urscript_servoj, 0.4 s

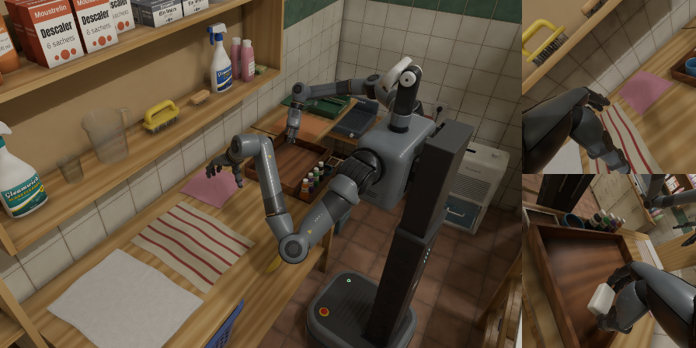R joints 72 57 -88 60 -43 71 54, 617 -195 917, 26 7 -96, -54 84 -8, 51, tips 16 15 123, 27 82 125, 6 82 125, -13 42 57. L joints 7 50 20 133 53 -101 23, 480 379 1083, 0 0 -100, -100 0 0, 96, tips 17 13 122, 29 -106 123, 6 -107 125, -18 -107 121. Torso joints 660. Base. Camera -316 1133 1969, 51 -60 -62, -77 -64 0
servoj([1.2588, 1.0029, -1.5367, 1.0520, -0.7424, 1.2411, 0.9478]) # right
rq_move(120) # right
set_thumb([0.016, 0.015, 0.123]) # right
set_index([0.027, 0.082, 0.125]) # right
set_middle([0.006, 0.082, 0.125]) # right
set_ring([-0.013, 0.042, 0.057]) # right
servoj([0.1239, 0.8799, 0.3410, 2.3160, 0.9264, -1.7688, 0.4088]) # left
rq_move(0) # left
set_thumb([0.017, 0.013, 0.122]) # left
set_index([0.029, -0.106, 0.123]) # left
set_middle([0.006, -0.107, 0.125]) # left
set_ring([-0.018, -0.107, 0.121]) # left
set_torso([0.660])
set_base([0.000, 0.000, 0.0000])

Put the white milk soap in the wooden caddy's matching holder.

servoj([1.2035, 1.4085, -1.5436, 1.6310, -0.7838, 0.9543, 1.2105]) # right
rq_move(159) # right
set_thumb([0.017, 0.025, 0.122]) # right
set_index([0.027, 0.076, 0.125]) # right
set_middle([0.006, 0.076, 0.124]) # right
set_ring([-0.013, 0.041, 0.058]) # right
servoj([0.1235, 0.8798, 0.3420, 2.3157, 0.9265, -1.7686, 0.4079]) # left
set_base([0.000, 0.000, 0.0003])
